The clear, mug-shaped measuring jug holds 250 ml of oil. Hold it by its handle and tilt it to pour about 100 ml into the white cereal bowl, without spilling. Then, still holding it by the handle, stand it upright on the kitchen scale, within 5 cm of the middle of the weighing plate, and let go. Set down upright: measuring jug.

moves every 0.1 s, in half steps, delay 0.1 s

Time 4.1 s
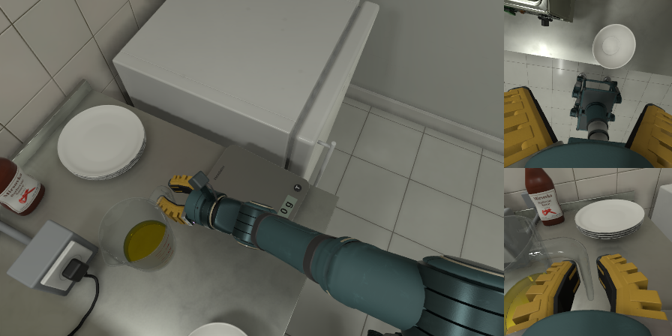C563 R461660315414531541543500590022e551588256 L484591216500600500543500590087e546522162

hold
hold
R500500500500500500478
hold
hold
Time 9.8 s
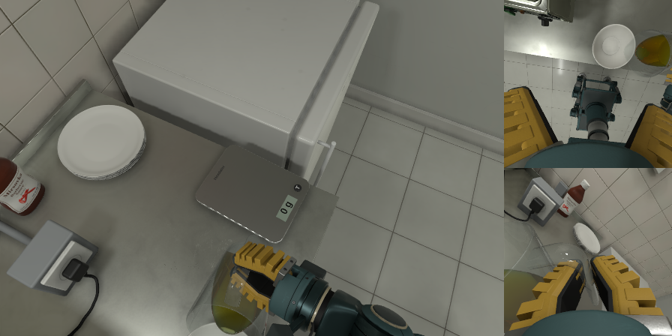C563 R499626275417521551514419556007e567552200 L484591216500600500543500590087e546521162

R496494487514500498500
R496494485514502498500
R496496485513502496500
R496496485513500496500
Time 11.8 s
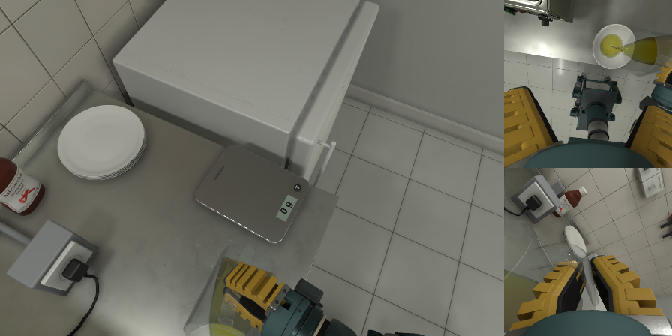C563 R496624268418514556509408537007e570561186 L484591216500600500543500590087e546521162

hold
hold
hold
hold
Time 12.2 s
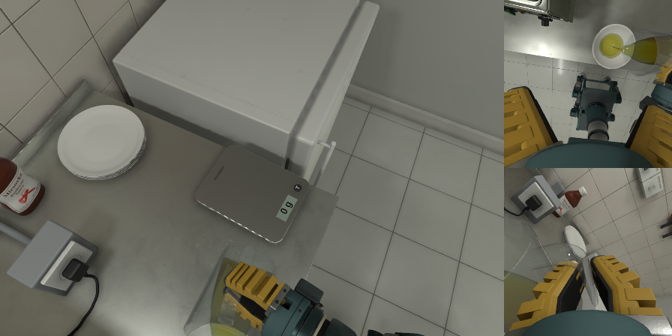C563 R496624268418514556509408537007e570561186 L484591216500600500543500590087e546521162

hold
hold
hold
hold
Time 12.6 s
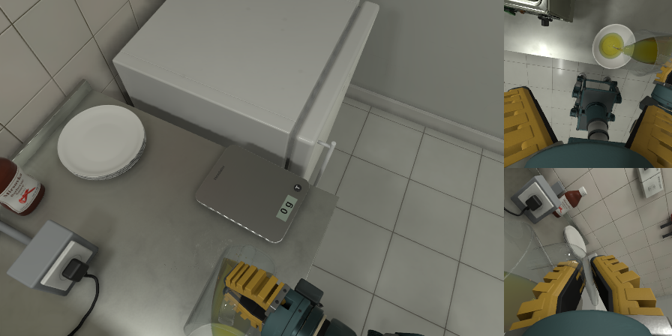C563 R496624268418514556509408537007e570561186 L484591216500600500543500590087e546521162

hold
hold
hold
hold
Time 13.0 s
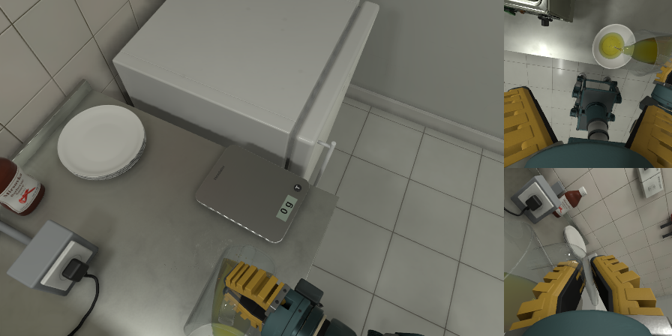C563 R496624268418514556509408537007e570561186 L484591216500600500543500590087e546521162

hold
hold
hold
hold
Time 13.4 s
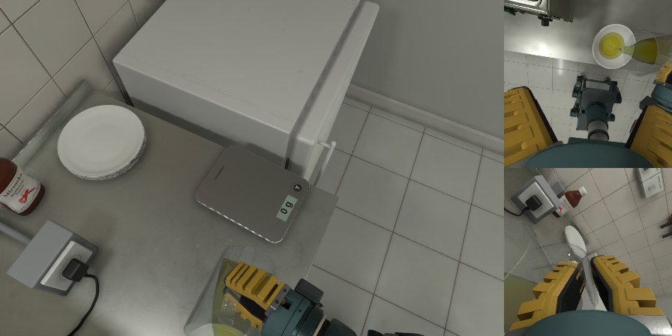C563 R496624268418514556509408537007e570561186 L484591216500600500543500590087e546521162

hold
R500500500
R501502504496500501500
R504504507492500502500
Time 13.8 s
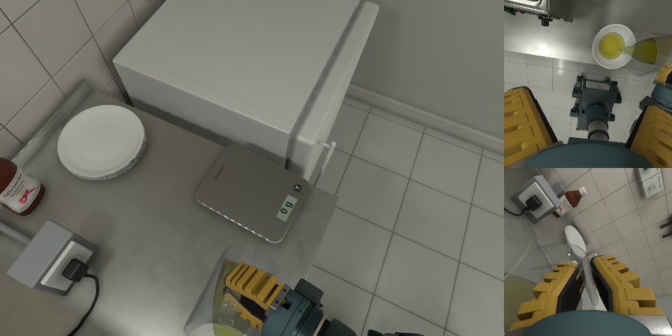C563 R496624268418514556509408537007e570561186 L484591216500600500543500590087e546521162

R506504515488500503500
R507506519485500504500
R506506521481498506500
R507506523478498504500
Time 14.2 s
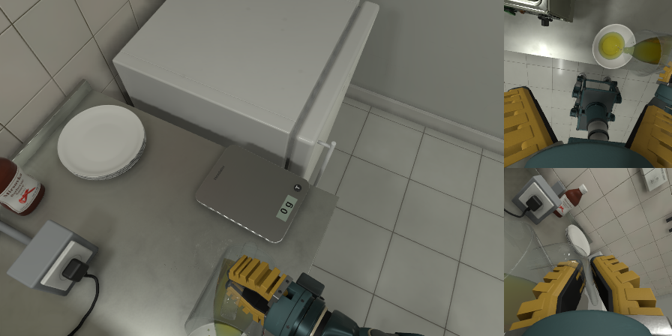C563 R497625271418517555512411544007e568558191 L484591216500600500543500590087e546521162

R509504523478500504500
R508504521476500505500
R507506519477498507500
R507506523475498507500
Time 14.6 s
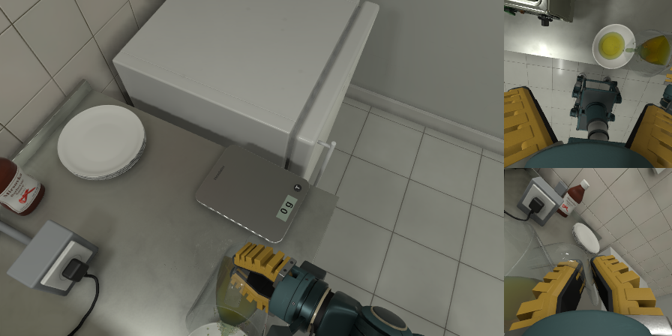C563 R499626275417522551514420558007e566551202 L484591216500600500543500590087e546521162

R509510531473500508500
R509512545471502508500
R512514569472506510500
R514514592473510514500
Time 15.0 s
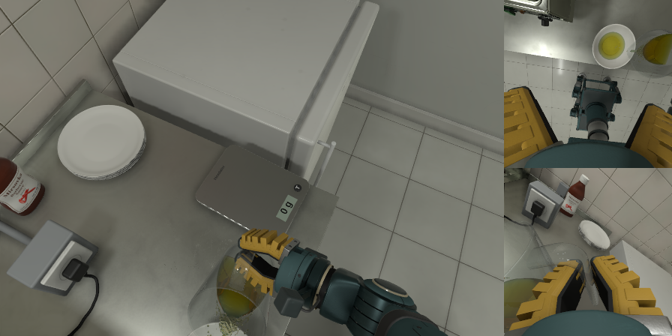C563 R500628281415526546518432571007e564546216 L484591216500600500543500590087e546521162

R516516606471514515500e489506605
R516516608469514515500e494508604
R517516603469514515500
R516518599471514515500
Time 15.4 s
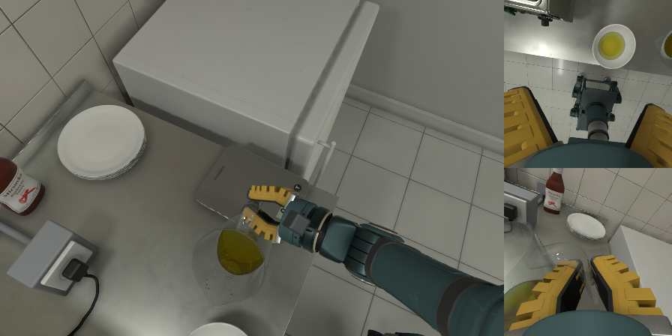C563 R503632303417528548532453583007e562547238 L484591216500600500543500590087e546522162

R515518596473514514500
R514518592475512514500
R515516587477510513500
R513516582477510513500
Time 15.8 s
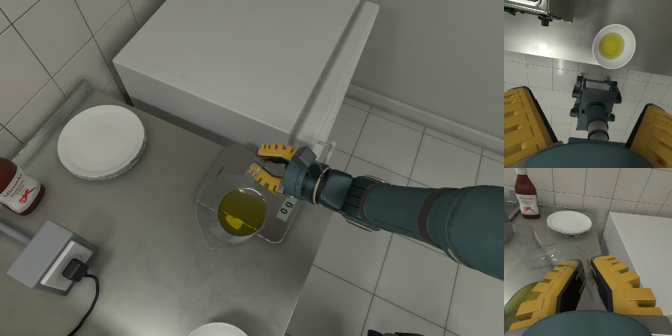C563 R506636324419529550544474586007e564550259 L484591216500600500543500590087e546522162

R513516573479510512500e513522561
R511516566480510510500
R509524554484508509500
R506532544486506508500
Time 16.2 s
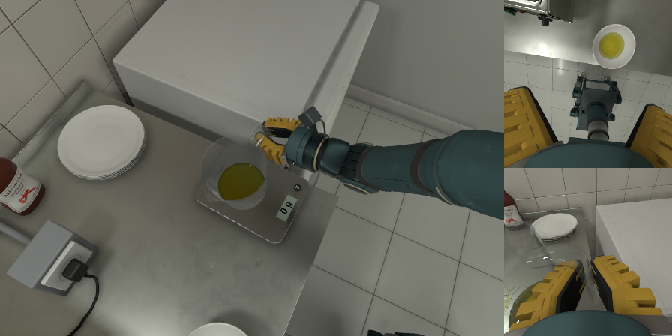C563 R509640340420530552552491585007e567555273 L484591216500600500543500590087e546521162

R506538527491504505500
R503538516494502502500
R502534506
R501530502
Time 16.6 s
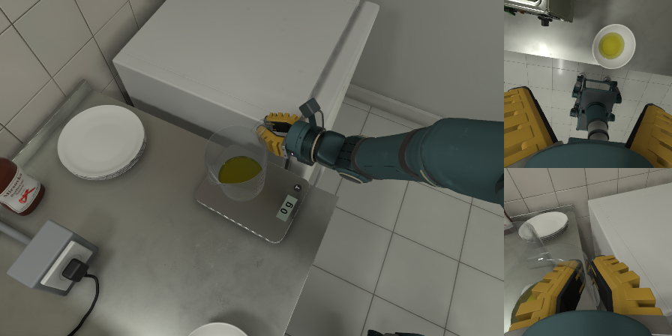C563 R509648347421531552555499584007e567562279 L484591216500600500543500590087e546521162

R500526500
R501522498499500502500
R501516498
R500512500
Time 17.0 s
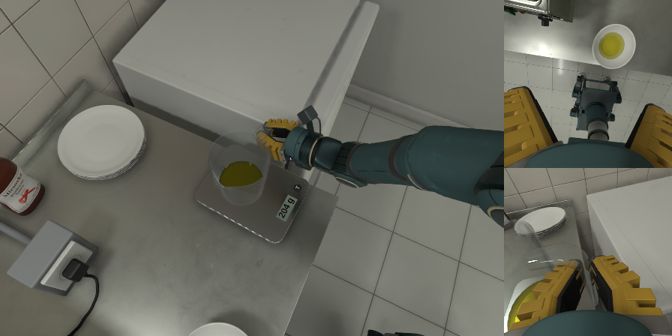C563 R510654348420531552555500584007e566567281 L484591216500600500543500590087e546521162

hold
hold
hold
R500500500500500500500
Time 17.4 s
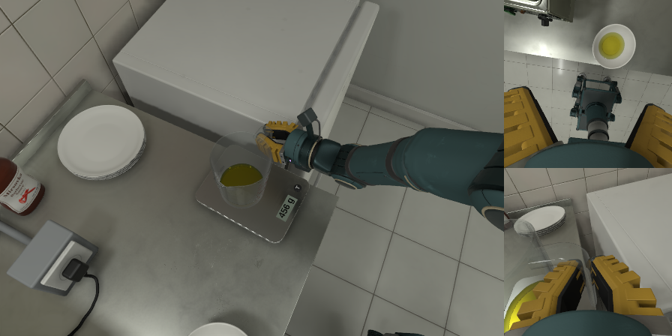C563 R509655348420531552555501584007e566568281 L484591216500600500543500590087e546521162

hold
hold
hold
R500498500500500500500
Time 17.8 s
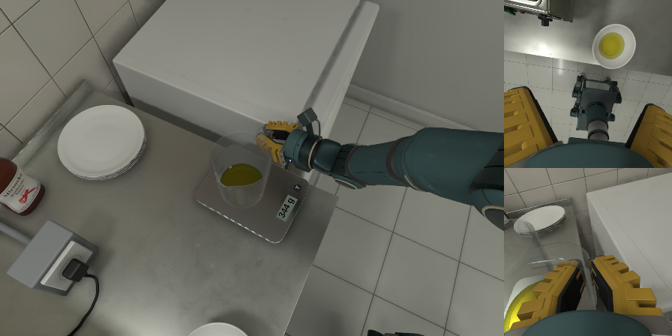C563 R509655348420531552555501584007e566568282 L484591216500600500543500590087e546521162

hold
R500500500
hold
R500500500500500500511
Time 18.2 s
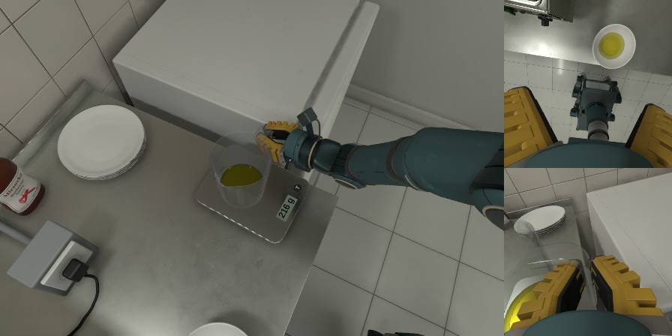C563 R509655348420531552555501584007e566568282 L484591216500600500543500590087e546521162

R500500500
hold
hold
hold
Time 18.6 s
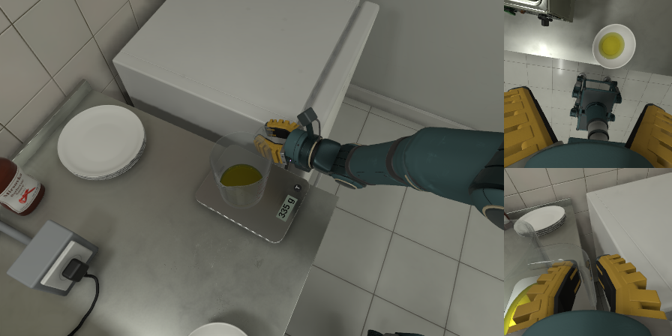C563 R509655348420531552555501584019e566568282 L484591216500600500543500590087e546521162

R503500497
R510498493502500499500
R519492488
R530488481
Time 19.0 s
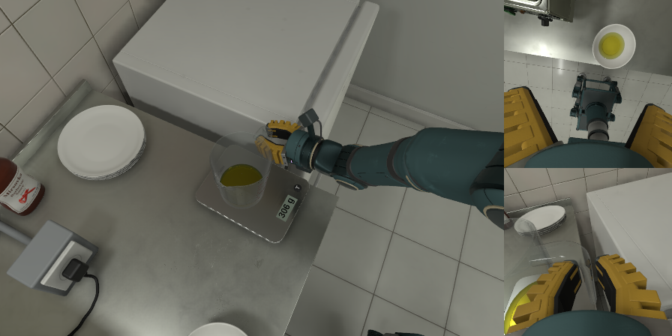C563 R510655347420531552555501584019e566567281 L484591216500600500543500590087e546521162

R539482476499498496500
R549476475496498493540
R550470486490500486540
R546468499485500477540
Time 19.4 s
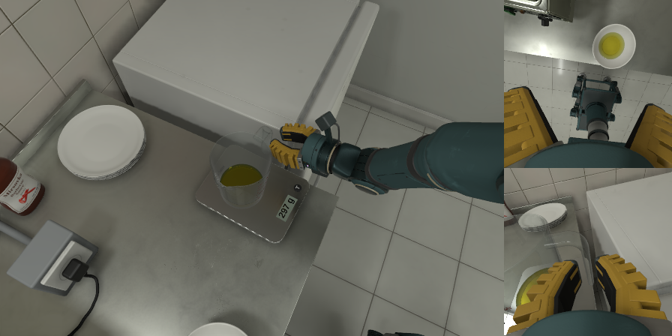C563 R519651342421533551554500584019e568560280 L484591216500600500543500590087e546521162

R542468509482500472540
R540470509482500472540
R534472509485500475540e542448502
R527478507488500481532e534460503
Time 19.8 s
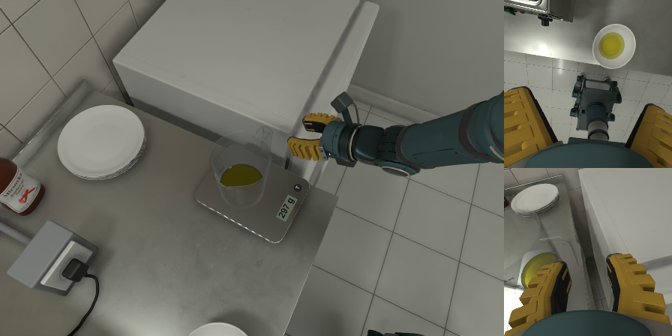C563 R528644343429553546555500584055e577545281 L484591216500600500543500590087e546521162

R520484505492500486500e528472504
R514490504493500491500
R507496502496500495500
hold
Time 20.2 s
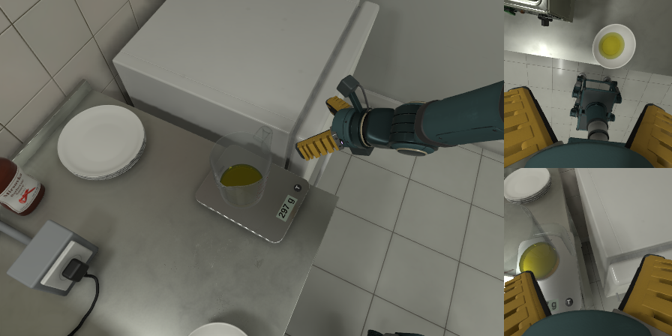C563 R533641344435563542555500584087e584539282 L484591216500600500543500590087e546521162

hold
hold
R500500500
hold
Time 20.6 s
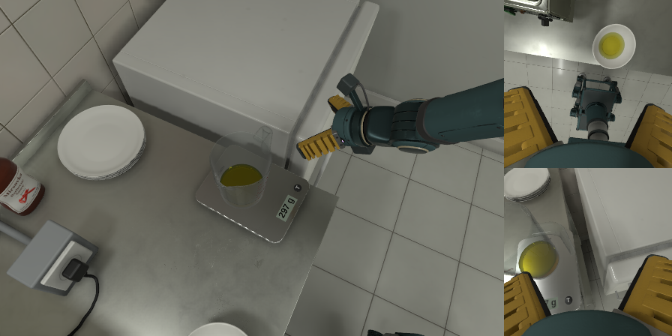C563 R533641344436564542555500584087e584539282 L484591216500600500543500590087e546521162

hold
hold
hold
hold
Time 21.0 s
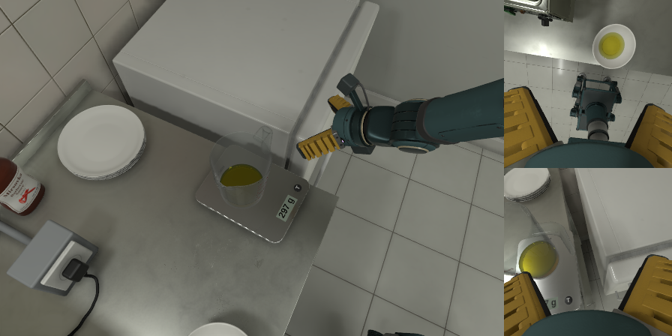C563 R533641344436564542555500584087e584539282 L484591216500600500543500590087e546521162

hold
hold
hold
hold
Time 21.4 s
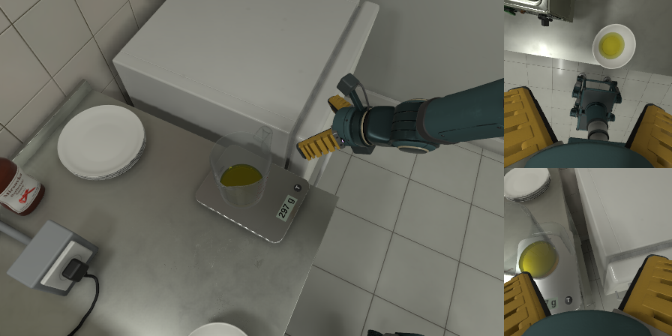C563 R533640344436564542555500584087e584539282 L484591216500600500543500590087e546521162

hold
hold
hold
hold
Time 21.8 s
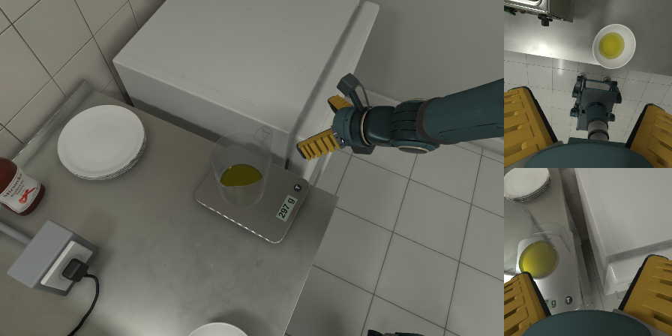C563 R533641344436564542555500584087e584539282 L484591216500600500543500590087e546521162

hold
hold
hold
hold
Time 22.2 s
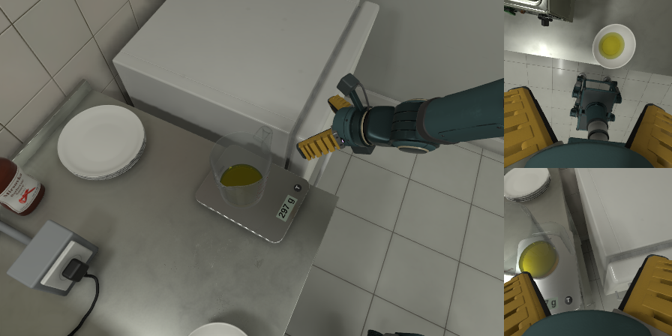C563 R533641344436564542555500584087e584539282 L484591216500600500543500590087e546521162

done
